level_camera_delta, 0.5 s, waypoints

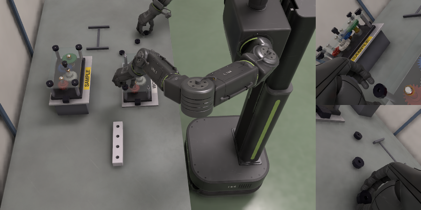R -55 1159 1308, 0 100 0, -96 0 -29, 21, tips 13 21 105, 21 54 106, 6 54 105, -9 34 55, -18 32 50. L -124 1053 886, 0 100 0, 97 0 -23, 31, tips 12 -16 105, 20 -60 105, 5 -60 105, -9 -35 49, -18 -34 44. Base. Camera 1173, 0 80 60, 100 0 0

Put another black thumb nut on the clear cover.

R502466452500495500483t501514496i499493498m500494498r500500496l501500496 L546466404499490499501t501499500i500499500m500499500r500501505l500501503 B500500500
